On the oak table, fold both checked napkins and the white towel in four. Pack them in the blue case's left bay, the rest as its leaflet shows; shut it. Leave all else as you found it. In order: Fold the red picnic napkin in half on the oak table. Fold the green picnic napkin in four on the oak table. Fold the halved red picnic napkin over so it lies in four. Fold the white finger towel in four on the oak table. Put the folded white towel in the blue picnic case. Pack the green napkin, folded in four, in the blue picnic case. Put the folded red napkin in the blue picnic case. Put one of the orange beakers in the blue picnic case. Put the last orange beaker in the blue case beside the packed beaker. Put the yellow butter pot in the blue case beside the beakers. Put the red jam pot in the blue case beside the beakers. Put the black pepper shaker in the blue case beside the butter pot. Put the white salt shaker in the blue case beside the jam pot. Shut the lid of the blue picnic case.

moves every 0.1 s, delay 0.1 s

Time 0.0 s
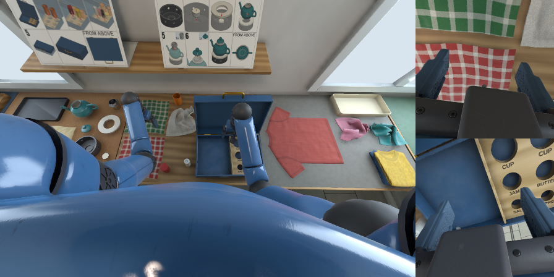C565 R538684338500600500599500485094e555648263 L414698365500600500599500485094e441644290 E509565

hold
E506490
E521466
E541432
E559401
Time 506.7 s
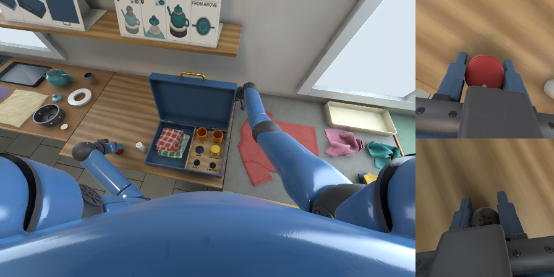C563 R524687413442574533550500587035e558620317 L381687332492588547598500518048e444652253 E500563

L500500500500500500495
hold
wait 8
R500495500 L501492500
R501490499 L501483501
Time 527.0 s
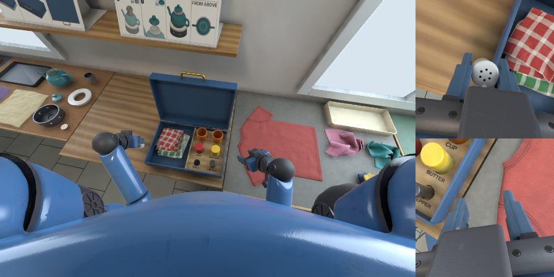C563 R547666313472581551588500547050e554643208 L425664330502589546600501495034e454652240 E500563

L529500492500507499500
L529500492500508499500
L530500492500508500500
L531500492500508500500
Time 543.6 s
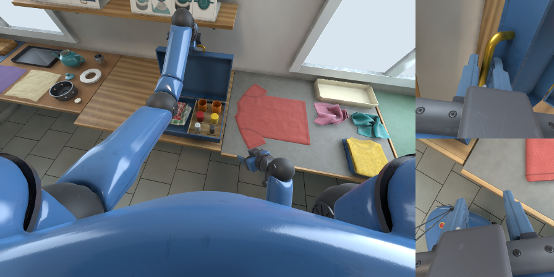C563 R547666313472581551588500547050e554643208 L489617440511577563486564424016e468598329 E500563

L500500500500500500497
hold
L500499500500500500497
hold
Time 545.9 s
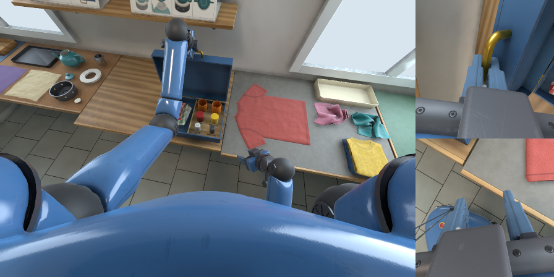C563 R547666313472581551588500547050e554643207 L486614423512572568487569429010e466617318 E500563

L496497475502499499500
L496498474502499498500
L496498474502500498500
L496499475502500499500
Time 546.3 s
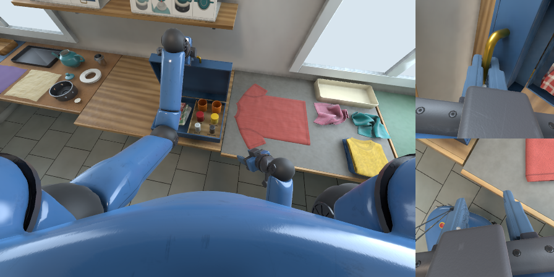C563 R547666313472581551588500547050e554643207 L484614412512569571488572432010e464625311 E500563

L496499475503499499500
L496500475
L496501475502500498500
L496502475503500498500
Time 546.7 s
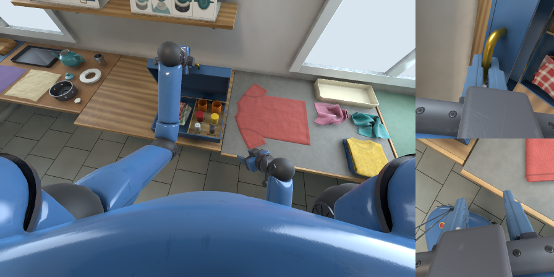C563 R547666313472581551588500547050e554643207 L483615402513566574488575435010e463632303 E500563

L496503474
L497504474502499499500
L497505475503499499500
L497506475
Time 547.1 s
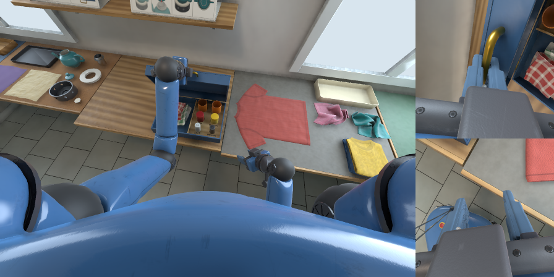C563 R547666313472581551588500547050e554643207 L481618392513563576489578438010e461639293 E500563

L497507475502500499500
L497508476503500499500
L497509476
L497510477502500499500
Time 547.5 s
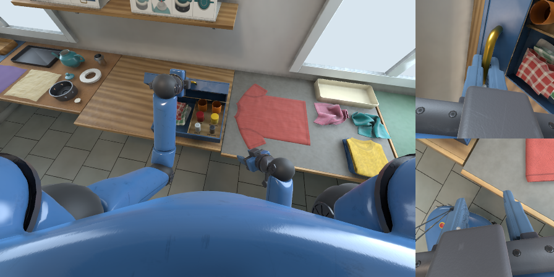C563 R547666313472581551588500547050e554643207 L479623382513561578489580440010e459645282 E500563

L497510478503500498500
L497512478
L498513478502500499500
L498514479503500499500
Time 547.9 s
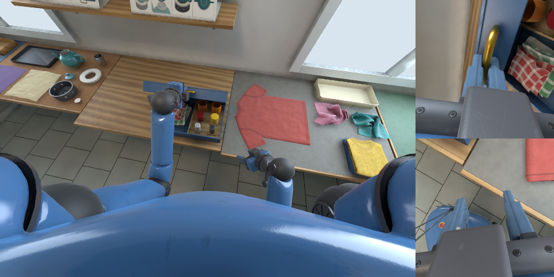C563 R547666313472581551588500547050e554643207 L478628374514557581490582444010e456649269 E500563

L498515479502500499500
L498516480502500499500
L498516481502500499500
L498517482502500499500
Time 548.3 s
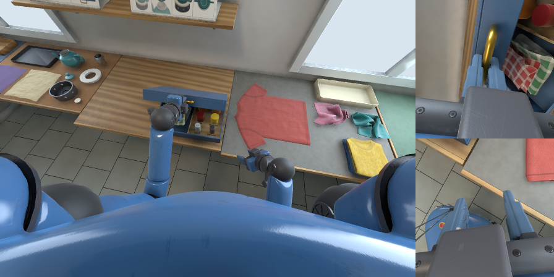C563 R547666313472581551588500547050e554643207 L476636365514553583491585447010e453652255 E500563

L499518482502500499500
L499519483502500499500
L499520484502500499500
L499521485502500499500
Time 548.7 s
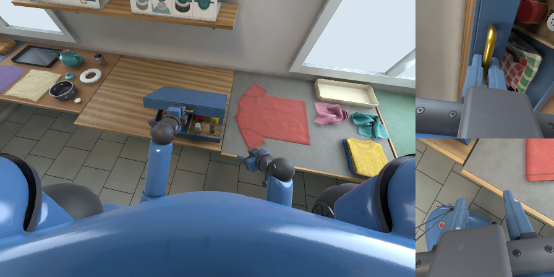C563 R547666313472581551588500547050e554643208 L475644359514551585491586450010e450652241 E500563

L499521485502500499500
L499522486502500499500
L499523487502500499500
L500523488502500499500
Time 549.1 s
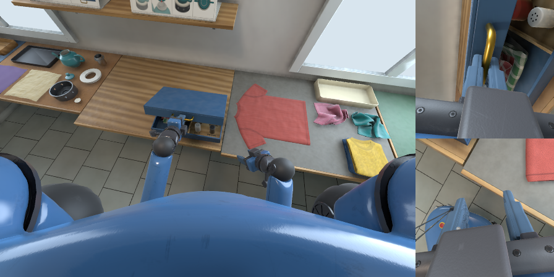C563 R547666313472581551588500547050e554643208 L474653354515547587492588454010e446650230 E500563

L500523490502500499500
L500519492502500499500
L501515494
L501508497
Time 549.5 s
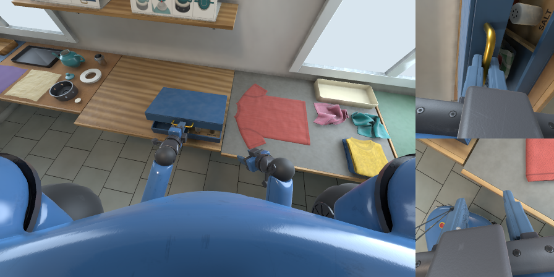C563 R547666313472581551588500547050e554643208 L474661351515544588493590456010e444649223 E500563

L501504498
hold
L502501499500501500500
hold
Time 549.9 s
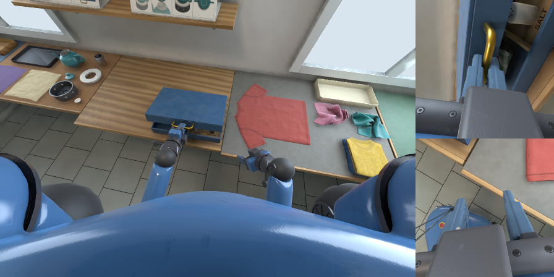C563 R547666313472581551588500547050e554643208 L474661350515544589493590457010e444648222 E500563

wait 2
L501502499
L501503499
L501504498
L501506498
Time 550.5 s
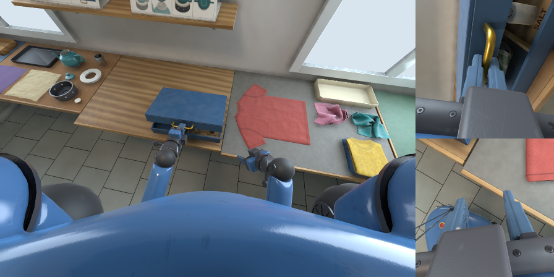C563 R547666313472581551588500547050e554643208 L474662350515544589493590457010e444648222 E500563

L501507498
L501506498500500500500
L501507498
L501507498
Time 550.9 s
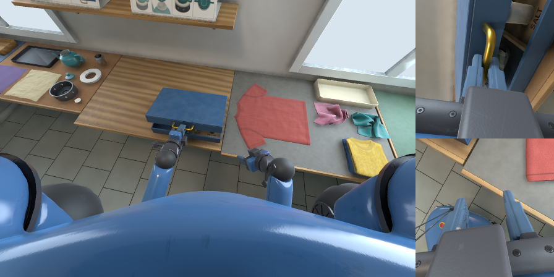C563 R547666313472581551588500547050e554643208 L474664350515543589493590457010e444648221 E500563

L501507498500501500500
L501507498
L500506498
L500506498500500500500
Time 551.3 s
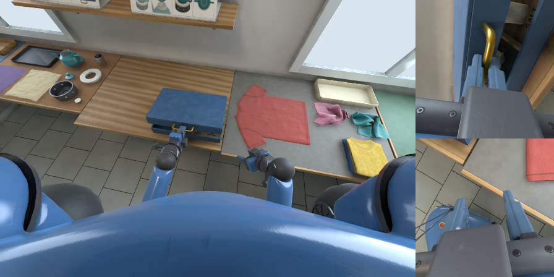C563 R547666313472581551588500547050e554643208 L474666349516543589493590458010e444648220 E500563

L500507498
L501506498
L501506499
L501506499501500500500
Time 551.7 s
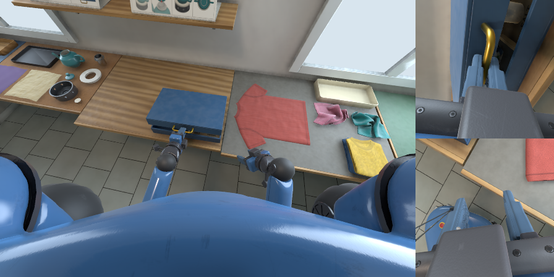C563 R547666313472581551588500547050e554643208 L474669348516543589493590458010e443647219 E500563

L500506499
L500505499
L500505499
L501506499
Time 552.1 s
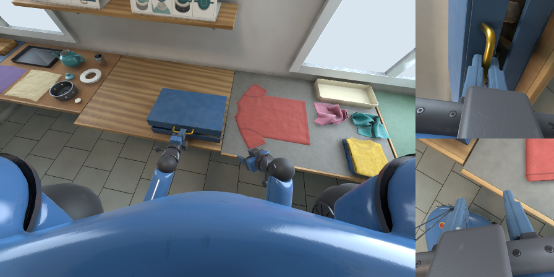C563 R547666313472581551588500547050e554643208 L473671348516542589493591459010e443647218 E500563

L501506499501501500500
L501505499
L500504499
L500505499
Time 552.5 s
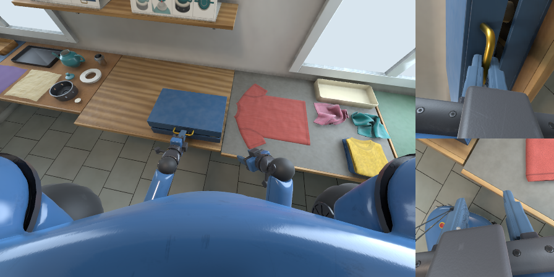C563 R547666313472581551588500547050e554643208 L473674348516541590493591460010e443647218 E500563

L500506499
L501505499
L501505499
L501505499
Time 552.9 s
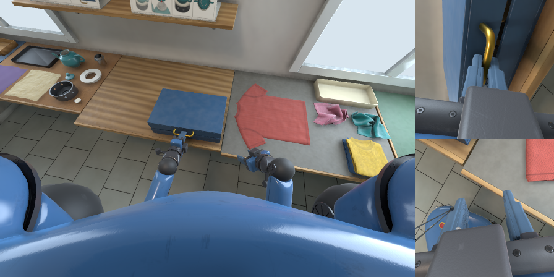C563 R547666313472581551588500547050e554643208 L473676347517541590493591460010e443647218 E500563

L500505499
L500504499
L500504499
L500505499
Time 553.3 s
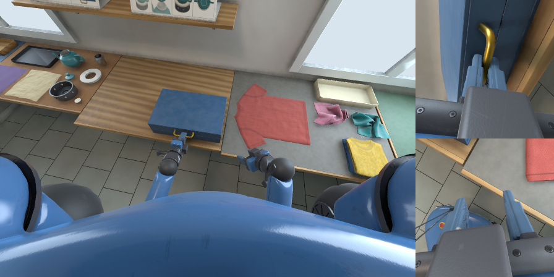C563 R547666313472581551588500547050e554643208 L473678347517541590493591460010e443647217 E500563

L500508499
L500499500
hold
hold
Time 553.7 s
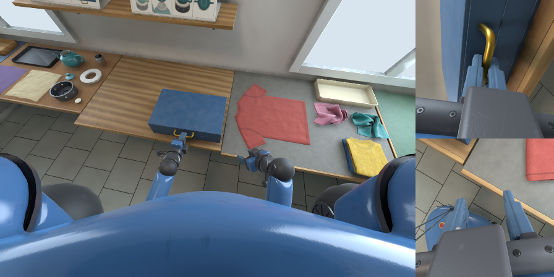C563 R547666313472581551588500547050e554643208 L473678347517541590493591460010e443647217 E500563

hold
hold
hold
L500499498500500500513
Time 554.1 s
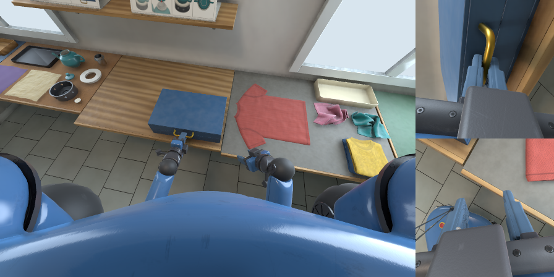C563 R547666313472581551588500547050e554643208 L473678347517541590493591460010e443647218 E500563

L500498495500500500519
L498495488
L497492480500500501525
L496490475
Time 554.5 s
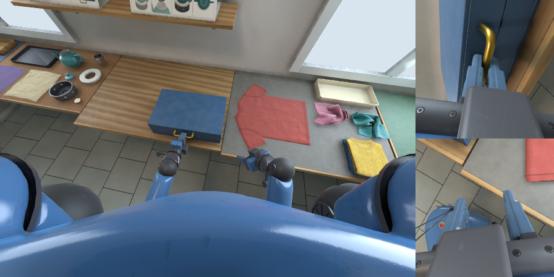C563 R547666313472581551588501547050e554643207 L473677344516541590493591459019e441645213 E500563

L496489478500500500518
L497490482498500500500
L497490484496500501510
L497489483495500501500
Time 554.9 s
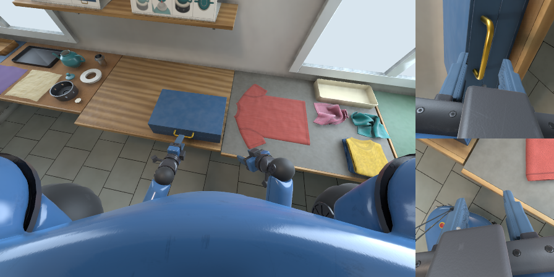C563 R547666313472581551588500547050e554643208 L471672334516544588492590457055e438641206 E500563

L497488483495499501505
L498489486496499501500
L498492490497500501500
L499496496
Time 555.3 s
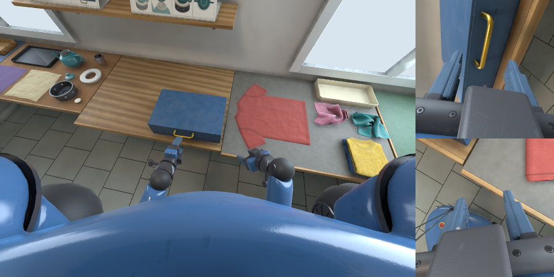C563 R547666313472581551588500547050e554643208 L470667328515550586491587451060e435639203 E500563

hold
hold
L500500500
hold
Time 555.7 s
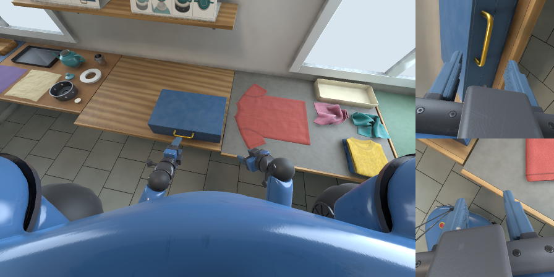C563 R547666313472581551588500547050e554643208 L470667328515550585491587451060e435639202 E500563

hold
hold
hold
hold
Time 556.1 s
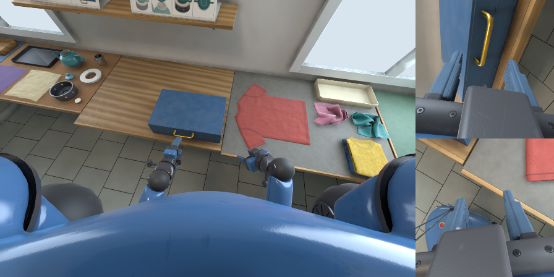C563 R547666313472581551588500547050e554643208 L470667328515550585491587451060e435639202 E500563

hold
hold
hold
hold
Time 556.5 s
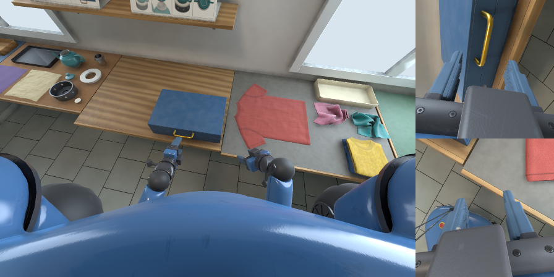C563 R547666313472581551588500547050e554643208 L470667328515550585491587451060e435639202 E500563

hold
hold
hold
hold
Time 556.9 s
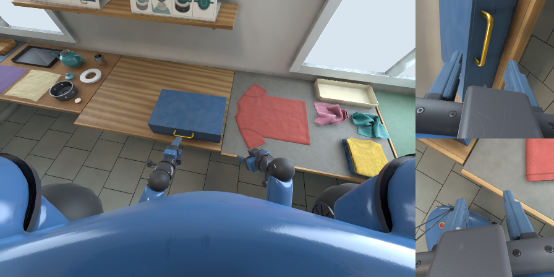C563 R547666313472581551588500547050e554643208 L470667328515550585491587451060e435639202 E500563

done
